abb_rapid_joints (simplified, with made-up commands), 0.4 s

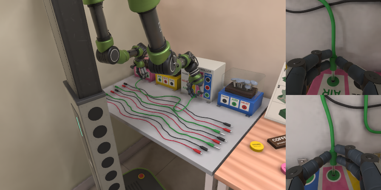R joints -31 17 62 -34 -84 -70, 520 -15 49, 5 12 -99, -31 94 10, 5, tips 0 -12 144, 12 10 146, -12 11 147. L joints 27 -2 86 -33 -72 -99, 410 433 49, 8 -9 -99, -15 98 -10, 5, tips 0 12 143, 12 -10 146, -12 -11 146. Torso joints 829. Base. Camera -267 -834 701, 41 77 -49, 86 -51 -10
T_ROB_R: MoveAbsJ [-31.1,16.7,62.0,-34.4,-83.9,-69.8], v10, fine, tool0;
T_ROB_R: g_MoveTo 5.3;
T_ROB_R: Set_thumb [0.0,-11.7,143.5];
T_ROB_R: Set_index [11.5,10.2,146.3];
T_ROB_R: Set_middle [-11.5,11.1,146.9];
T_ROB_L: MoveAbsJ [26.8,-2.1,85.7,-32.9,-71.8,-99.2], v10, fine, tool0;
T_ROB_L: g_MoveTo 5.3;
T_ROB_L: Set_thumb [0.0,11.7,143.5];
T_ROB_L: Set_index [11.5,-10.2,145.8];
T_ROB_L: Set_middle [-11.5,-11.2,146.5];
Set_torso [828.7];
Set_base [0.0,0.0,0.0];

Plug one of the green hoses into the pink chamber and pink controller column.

T_ROB_R: MoveAbsJ [-30.3,20.2,57.3,-34.6,-82.6,-69.7], v50, fine, tool0;
T_ROB_R: g_MoveTo 0.0;
T_ROB_R: Set_thumb [0.0,6.2,134.8];
T_ROB_R: Set_index [11.5,-5.1,139.2];
T_ROB_R: Set_middle [-11.5,-5.4,139.2];
T_ROB_L: MoveAbsJ [26.2,0.8,82.9,-33.1,-72.3,-98.7], v50, fine, tool0;
T_ROB_L: g_MoveTo 0.0;
T_ROB_L: Set_thumb [0.0,-7.3,133.9];
T_ROB_L: Set_index [11.5,4.2,139.1];
T_ROB_L: Set_middle [-11.5,4.8,139.3];
Set_base [0.1,-0.1,0.0];
